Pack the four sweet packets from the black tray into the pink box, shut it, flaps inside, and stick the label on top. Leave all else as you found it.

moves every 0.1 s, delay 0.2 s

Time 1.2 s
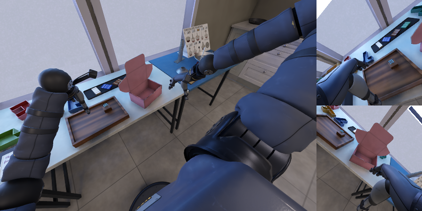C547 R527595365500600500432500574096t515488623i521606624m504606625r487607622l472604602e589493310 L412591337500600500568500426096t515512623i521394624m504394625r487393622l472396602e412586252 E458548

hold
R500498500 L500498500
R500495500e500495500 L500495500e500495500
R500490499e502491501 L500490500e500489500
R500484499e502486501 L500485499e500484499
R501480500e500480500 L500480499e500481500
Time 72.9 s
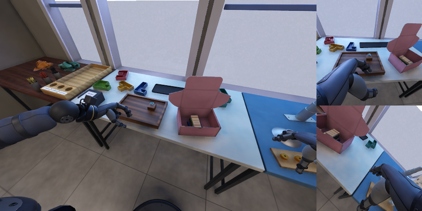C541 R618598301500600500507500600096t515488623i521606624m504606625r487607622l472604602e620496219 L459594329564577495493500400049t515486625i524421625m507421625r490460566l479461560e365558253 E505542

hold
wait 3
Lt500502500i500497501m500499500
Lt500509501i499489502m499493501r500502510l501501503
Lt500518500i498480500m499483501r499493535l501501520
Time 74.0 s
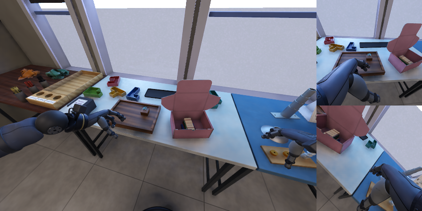C540 R616598304500600500505500600096t515488623i521606624m504606625r487607622l472604602e621496221 L456594327564577497495500400096t515509624i522398625m505398626r487427621l477443604e365558249 E504541

Lr500488498l500483494
Ll501494497
Ri500501500
Rt500495498i500507497m500503498r500501499
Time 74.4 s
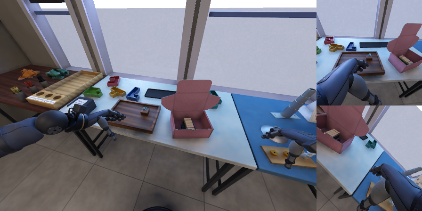C540 R616598304500600500505500600096t515488623i521606624m504606625r487607622l472604602e621496221 L456594327564577497495500400096t515512623i521394624m504394625r487395622l473400605e365558249 E504541

Rt498487494i500513493m500511494r500507496l500503498
Rt499481488i500523485m500519488r500514492l499509493
Rt502481485i500521484m500519486r500516490l498517486
Rt500488489i500512490r500516488l498518483
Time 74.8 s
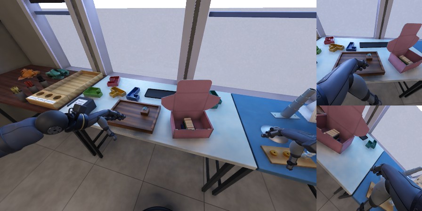C540 R616598304500600500505500600096t514476618i521618619m504617619r487614618l472607601e621496221 L456594327564577497495500400096t515512623i521394624m504394625r487393621l472397603e365558249 E504541

Rt500495494i500504494m500507494l498513487
Rt500498498r500507494
Ri500500499l499503497
hold
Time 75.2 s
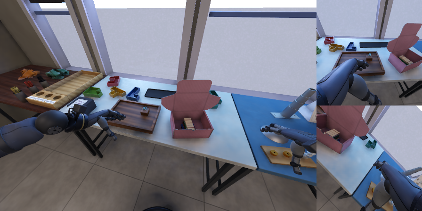C540 R616598304500600500505500600096t515464607i521629607m504630609r487630606l470624585e621496221 L456594327564577497495500400096t515512623i521394624m504394625r487393621l472397603e365558249 E504541

hold
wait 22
R496500506501499503500t500503503i500496503m500496503r500496503l501496504e503503503 L504500507500499498500t500492501i500506501m500503500r500504500l500503502
R492500514502498506500t500511509i500488510m500488510r500487510l502489511e509511504 L509500515500497496500t500484501i500516501m500512500r500512500l500509505
R487502524504496510500t500512509i500488510m500488510r500487510l502489511e523531499 L517501527501495493500t500485501i500516501m500512500r500512500l500509505
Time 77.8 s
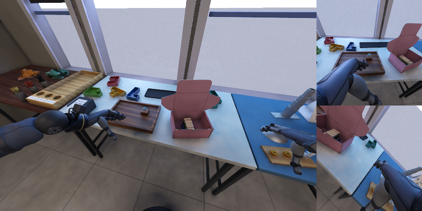C540 R615598305498600501504499600096t515464607i521629608m504630609r487630605l470623586e621496222 L457594328565576497496500400096t515510623i521396624m504394625r487394622l472397603e365559250 E504541

R481502532506494514500t500510507i500488509m500488509r500488509l501488510 L524501537501494490500t500487500i500513500m500512500r500512500l500509504
R476502541507492518500t500507504i500487508m500487508r500488508l500488508 L530500546502493487500t500487500i500513500m500512500r500512500l500510502
R472503547508491521500i500487507m500487506r500488506l500486508 L534500551502491485500t500487500i500512500m500512500r500512500l500512501
R469503551508491523500t500504502i500487505m500487504r500487504 L536501554502490485500t500493500i500505500m500512500r500512500l500511500
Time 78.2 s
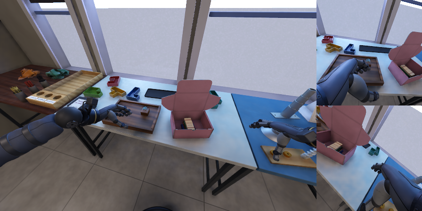C540 R606598319478597507497492600096t515477617i521614620m504614621r487614618l472606601e634518222 L467594344575566504504502400064t515492624i521416625m504410625r487411622l472410609e373577263 E504541

R468504552509491523500t500505503i500488503m500488502r500488502 L535501555502490485500t500497500i500503500m500505500r500505500l500505500
R467505550509491522500t500507504i500492501m500489500r500487501l500500501 L535501554502490484500t500498500i500502500m500505500r500505500l500502500
R466507546508492521500t500508504i500487500m500488500r500488500l500495502 L535501552502490485500i500503500m500500499e552530529
R466514533506494515500t500511504i500488500m500488500r500489500l501489503 L536501544502492488500i500501500m500503500r500502500
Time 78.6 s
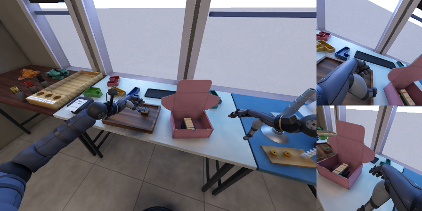C540 R591599340446583512488478597096t515483620i521598625m504598625r487598622l472597606e640560234 L482593368587547517518501402047t515484624i521423625m504421625r487421622l472420609e392595279 E504541

R467520518504497508500t500510502i500488500m500488500r500489500l501488503 L535501533501494491500t500497500i500502500m500501500
R475518506502499503500t500508501i500487500m500488500r500488500l500489500 L528500518t500499500i500499500m500502500
R484512500t500510500i500494500m500490500r500490500 L520499507t500501500m500501500
R492506498t500514500i500495500m500495500r500495500 L510499502501499500500t500501500i500499500
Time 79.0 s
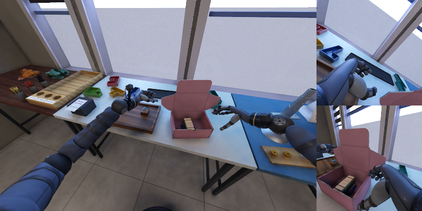C540 R577606350433573513485471594072t515495624i521582625m504583625r487583622l473582611e634580244 L497594383591535524526500404043t515482624i521425625m504423625r487423622l472421609e411603288 E504541

R497502499t500513500i500497500m500497500r500498500
Rt500513500
Rt500504500i500497500m500498500
Rt501515499i500492499m500495499
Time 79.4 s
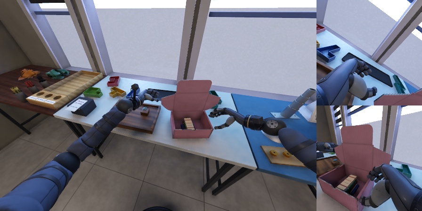C540 R575608350433573513486470594051t515510624i521577625m504577625r487578622l473579609e633580245 L500594384590535525527500404044t515483624i521423625m504424625r487423622l472421609e414604289 E504541

R500500500t500503500i500499500m500499500
R499504500t500514498i500495499m500498499
R497509501t499498501i500505501m500503501
R497513500
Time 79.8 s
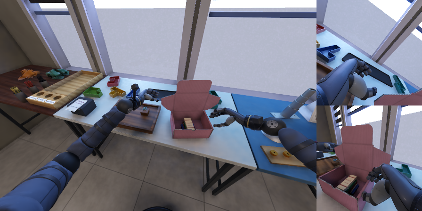C540 R575608350433573513486470594038t516520624i521572625m504574625r487577622l473579609e633581245 L500593384590535526527500404044t515483624i521423625m504424625r487423622l472421609e414604289 E504541

R498515500t500493501
R499511500i500501500
R499507500t501497500
R499506500t501500500 L504500499
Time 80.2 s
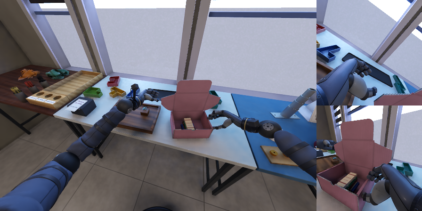C540 R575613350433573514486469594044t515517625i522576626m504576626r487577622l473579609e632584245 L500593384590534526527500404044t515483624i521423625m504424625r487423622l472421609e414604289 E504541

L509501496
L510501492
L508500488
Rt500501500 L507500486
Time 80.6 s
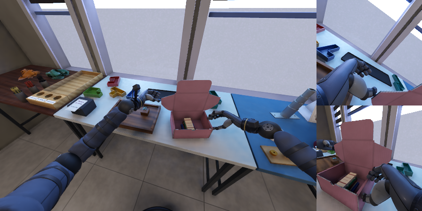C540 R575613350433572514486469594045t515516624i522577626m504576626r487577622l473579609e632584245 L502593382590535526527501404044t515482624i521423625m504424625r487423622l472421609e416605289 E504541

Rt500502500i498500500 L506501484t500501500
L507501484
Rt501502500 L510501485t501502500
L513501487500501500500t502502500e504505497
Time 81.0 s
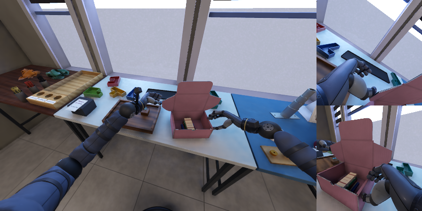C540 R575613350433573514486469594045t514517624i522576625m504576626r487577622l473579609e632584245 L504593376590535526527500404043t514481624i521423625m504424625r487423622l472421609e417608286 E504541

L515501489500503500500t502502500
Ri498499500 L519501492500506500500
Rt502502500 L522500495500509500500
L526500500499511500500t502503501
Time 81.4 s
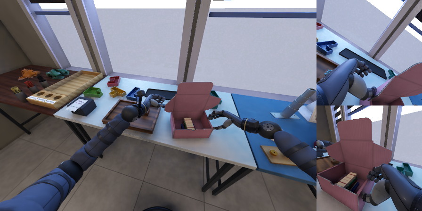C540 R575612350433573514486469594044t514517624i521577625m504577626r487577622l473579609e632584245 L511593370591534521522501403043t514481624i521423625m504424625r487423622l472421609e418610285 E504541

L528501504499513500500
L527501506500511500500t502503501
L525500506500506500500
Rt503502499m500500499 L522500504500502500500
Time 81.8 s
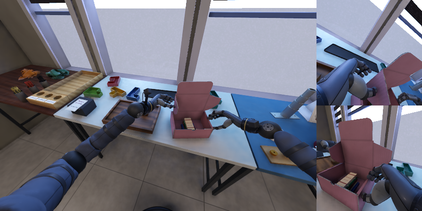C540 R575612350433573514486469594044t514517625i521577625m504576626r487577622l473579609e632584245 L522593370594534505505500400045t515484625i521423625m504424625r487423622l472421609e421603293 E504541

L520501503e515499506
L513501502t501501500
L506501502
Rm500500501 Lt501500500
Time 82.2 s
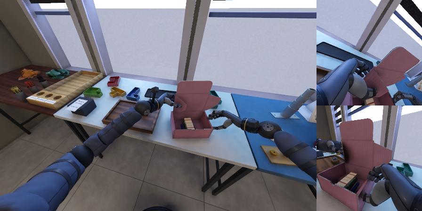C540 R575613350433573514486469594044t515518624i521577625m504576625r487577622l473579609e632584245 L530593371594534503503500400046t515484625i521423625m504424625r487423622l472421609e426602296 E504541

Rt503501501i498498500 Lt501499500
Lt501500500i500501500m500501500r500501500l500501500
Lt500499500i500505500m500505500r500505500l500505500
Ri498498499 Ll500505500
